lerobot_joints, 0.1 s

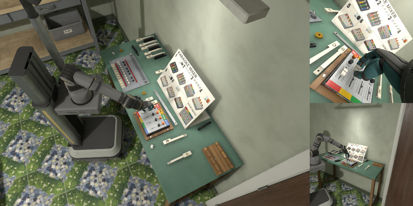R joints 70 27 46 105 18 33 -65, 491 -154 100, 0 1 -100, 93 35 0, 17, tips 13 24 104, 20 54 105, 5 53 105. Torso joints 502. Base. Camera 497 -791 1247, 3 51 -86, 100 -5 1
{"j1.pos": 70.2, "j2.pos": 26.6, "j3.pos": 46.4, "j4.pos": 105.1, "j5.pos": 17.9, "j6.pos": 33.2, "j7.pos": -64.8, "grip.pos": 21, "thumb_x.pos": 12.6, "thumb_y.pos": 24.1, "thumb_z.pos": 104.2, "index_x.pos": 19.7, "index_y.pos": 53.5, "index_z.pos": 104.8, "middle_x.pos": 5.2, "middle_y.pos": 53.4, "middle_z.pos": 105.1, "t1.pos": 501.8, "forward.pos": 0.0, "left.pos": 0.0, "turn_left.pos": 0.0}

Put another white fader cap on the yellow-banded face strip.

{"j1.pos": 71.6, "j2.pos": 32.4, "j3.pos": 44.9, "j4.pos": 101.9, "j5.pos": 16.0, "j6.pos": 33.7, "j7.pos": -70.1, "grip.pos": 2, "thumb_x.pos": 13.5, "thumb_y.pos": 33.6, "thumb_z.pos": 102.0, "index_x.pos": 18.8, "index_y.pos": 49.9, "index_z.pos": 103.8, "middle_x.pos": 5.1, "middle_y.pos": 48.3, "middle_z.pos": 103.6, "t1.pos": 501.8, "forward.pos": 0.0, "left.pos": 0.0, "turn_left.pos": 0.0}
